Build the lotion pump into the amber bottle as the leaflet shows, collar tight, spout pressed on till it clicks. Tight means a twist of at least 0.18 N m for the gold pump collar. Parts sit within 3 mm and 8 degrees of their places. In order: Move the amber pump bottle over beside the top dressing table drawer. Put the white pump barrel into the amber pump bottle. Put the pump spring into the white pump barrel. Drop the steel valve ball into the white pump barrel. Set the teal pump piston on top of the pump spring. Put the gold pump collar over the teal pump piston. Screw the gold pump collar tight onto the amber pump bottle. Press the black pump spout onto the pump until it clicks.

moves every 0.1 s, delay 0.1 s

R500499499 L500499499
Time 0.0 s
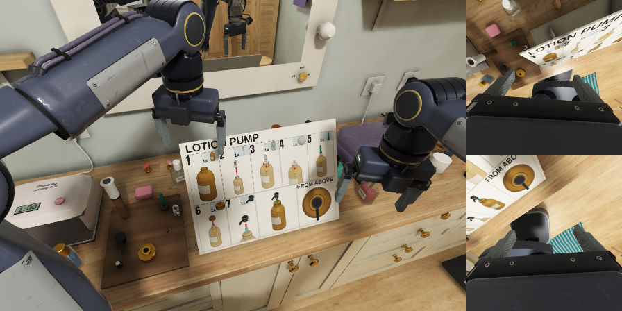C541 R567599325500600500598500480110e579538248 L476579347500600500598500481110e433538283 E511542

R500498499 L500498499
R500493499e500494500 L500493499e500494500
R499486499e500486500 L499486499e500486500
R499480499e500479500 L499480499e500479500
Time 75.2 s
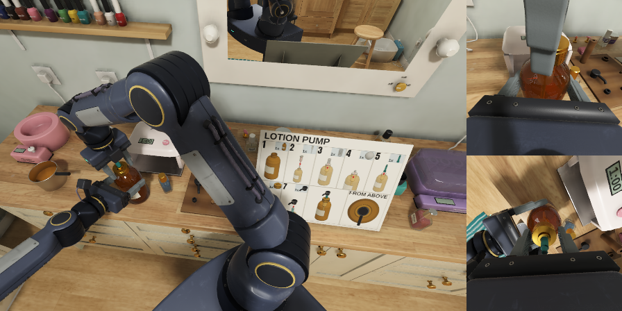C551 R412648349500600500548500588051e475552319 L414663354536534587592500461078e363617235 E458553

R501499500500444500500
R501499500500443500500
R501500499500445500500
R501500499500445501500
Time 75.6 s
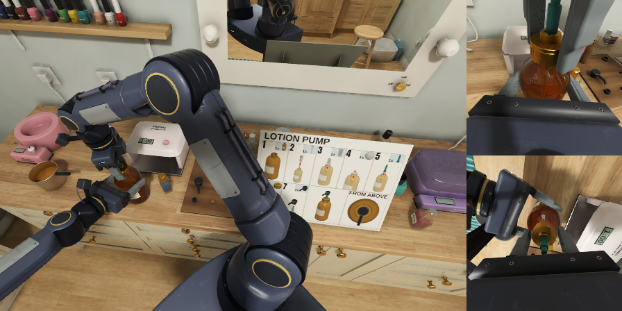C551 R412648349501600500469500595051e479554326 L414663354536534587592500462078e363617235 E458553

R502499499500444500500
R502499500500445500500
R501499500500444500500
R501500500500444500500
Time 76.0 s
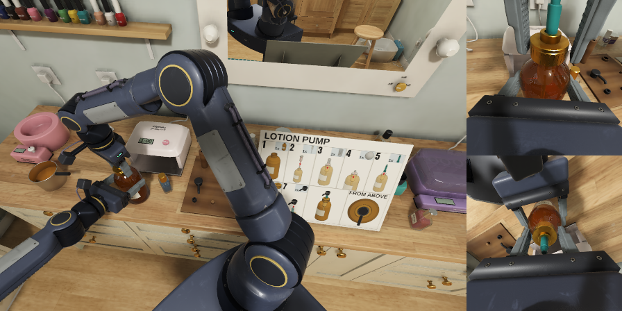C551 R412648349500600500410500544051e482556331 L414663354536534587592500462078e363617235 E458553

R501500499500443500500
R501500499500444500500
R501499499500444500500
R501499499500446500500
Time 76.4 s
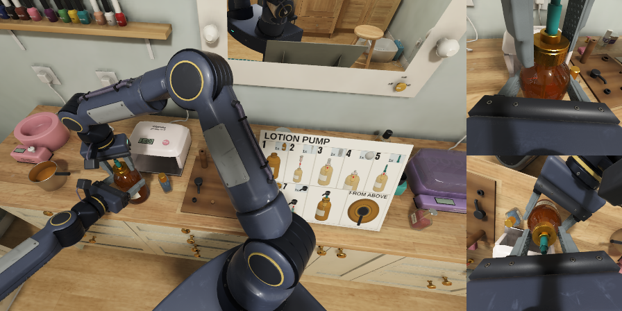C551 R412648349500600500406500465051e484559336 L414663354536534587592500462078e363617235 E458553

R501499499499463500500
R501500499500482500500
hold
hold
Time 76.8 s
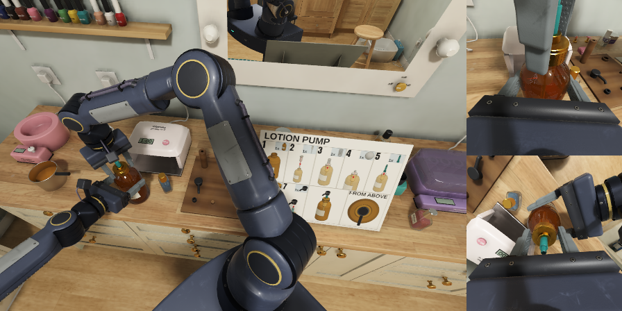C551 R412648349500600500430501428051e485561339 L414663354536534587592500461078e363617235 E458553

R501499500500501501481
hold
hold
hold
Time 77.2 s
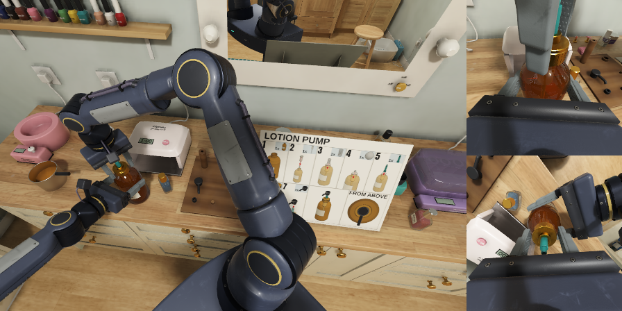C551 R412648349500600500430500429046e486561339 L414663354536534587592500462078e363617235 E458553

hold
hold
R501499500500502500500
R501499500500519500500
R501499500500541500500
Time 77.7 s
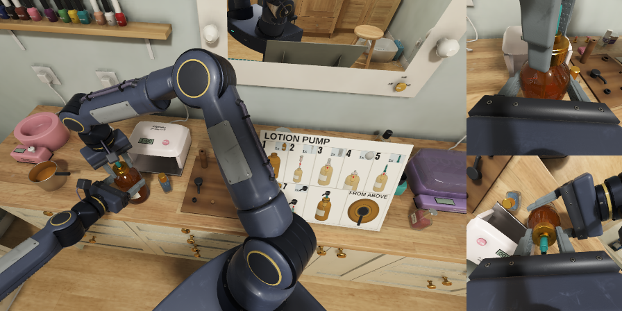C551 R412648349500600500429500429042e486561339 L414663354536534587592500461078e363617235 E458553

R501499499500553500500
R501499499500558500500
R501499499500558500500
R501499500500559500500
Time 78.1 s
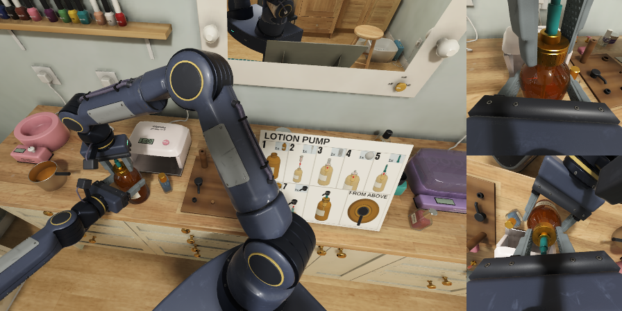C551 R412648349500600500401500489042e484558335 L414663354536534587592500461078e363617235 E458553

R501499500500557500500e491493485
R501499500500557500500
R501499499500557500500
R501499499500558500500
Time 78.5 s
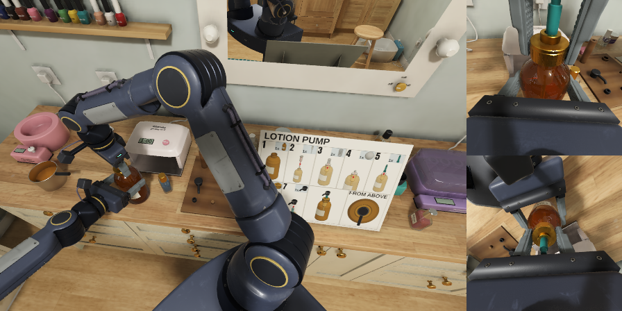C551 R412648349500600500425500566042e481555329 L414663354536534587592500461078e363617235 E458553

R502499499500557500500
R502499499500558500500
R502499499500557500500
R501499499500558500500
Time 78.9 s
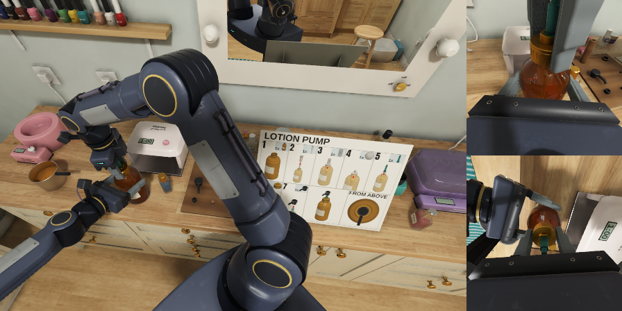C551 R412648349500600500498500600042e478553324 L414663354536534587592500461078e363617235 E458553

R501499499500557499500
R501499499500557499500
R502499499500558500500
R502499499500558500500
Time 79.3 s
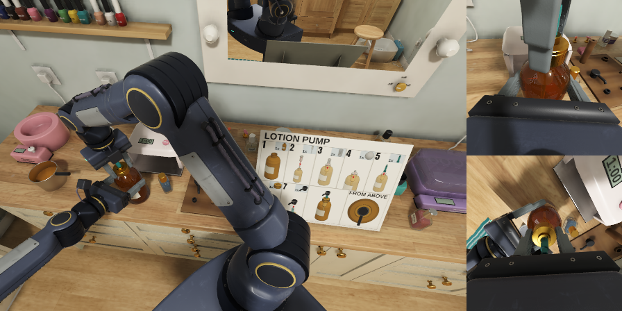C551 R412648349500600500572500569042e474552318 L414663354536533587592500461078e364617235 E458553

R502499499500558500500
R501499499500558500500
R501499499500557500500
R501499499500558500500
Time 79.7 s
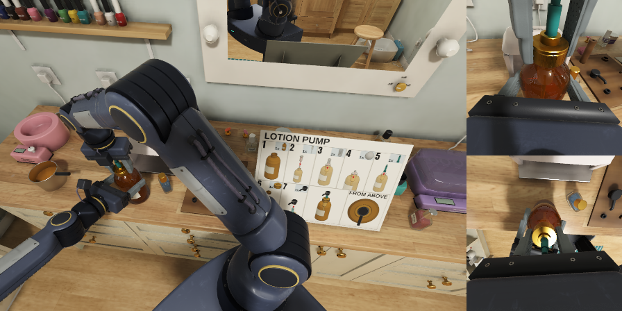C551 R412648349500600500600500492042e470552311 L414663354536533587592500461078e363617235 E458553

R501499499500558500500
R501499499500556500500
R501499499500538500500
R501499499500517500500
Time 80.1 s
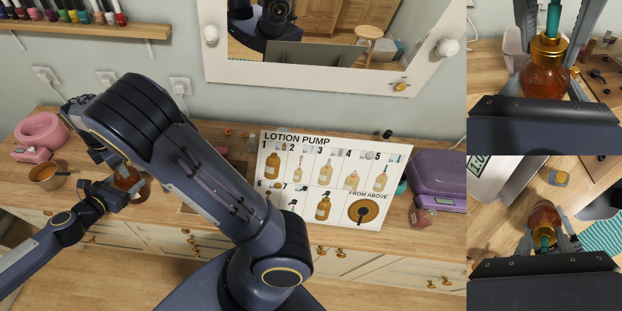C551 R412648349499600500562500422042e466553305 L414663354536533587592500461078e363617235 E458553

hold
hold
R501499499500500500510
R501499499500500500509
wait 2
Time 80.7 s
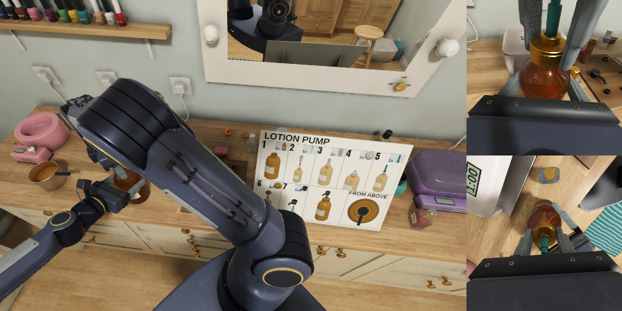C551 R412648349500600500549500413042e465553303 L414663354536533587592500462078e363617235 E458553

hold
hold
R502499500500498500500
R502500500500483500500
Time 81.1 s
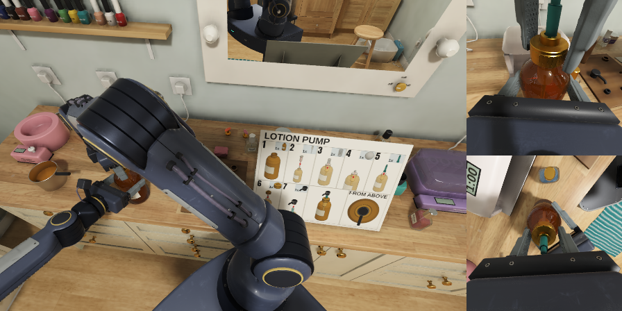C551 R412648349500600500550500413051e465553303 L414663354536534587592500462078e364617235 E458553

R502500500500463500500
R501499500500450500500e506500513
R501499500500447500500
R501499500500447500500
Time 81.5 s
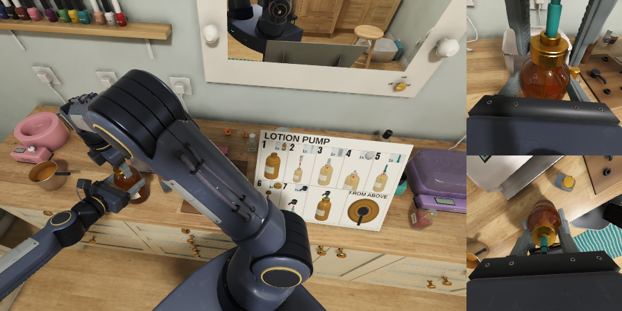C551 R412648349500600500587500451051e467552307 L414663354536534587592500462078e363617235 E458553

R502499500500447500500
R501499500500446500500
R501499499500447500500
R501500499500447500500
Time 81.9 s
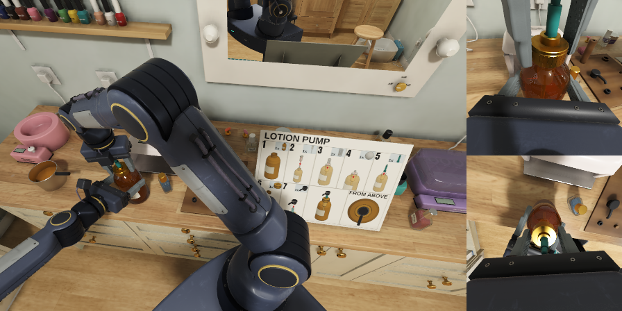C551 R412648349500600500597500525051e471552313 L414663354536534587592500462078e363617235 E458553

R502499499500447500500
R502499500500446500500
R501499500500447500500
R501500500500446500500
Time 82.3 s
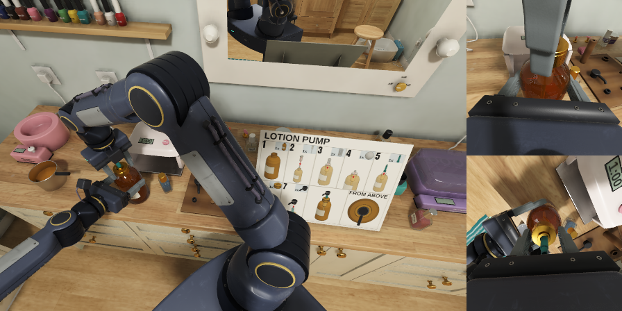C551 R412648349500600500552500586051e475552319 L414663354536534587592500462078e363617235 E458553

R501500499500448500500
R501499499500447500500
R501499499500446500500
R501499500500446500500
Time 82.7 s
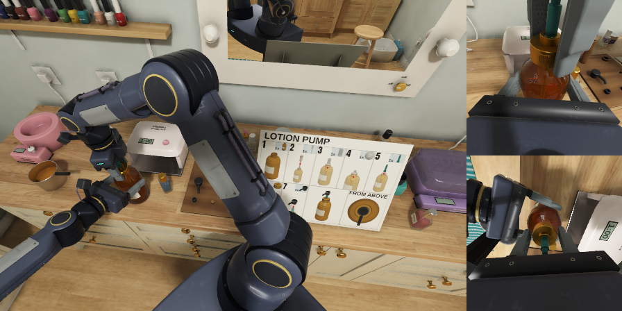C551 R412648349500600500479500598051e478554325 L414663354536534587592500462078e363617235 E458553

R501500500500448500500
R501499500500464500500
hold
R501499499500497500500
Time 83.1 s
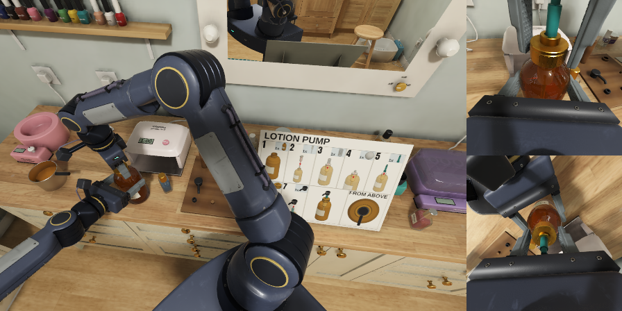C551 R412648349500600500427500568051e481556330 L414663354536534587592500462078e363617235 E458553

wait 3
R501500499500500500481
hold
hold
R501499500
hold
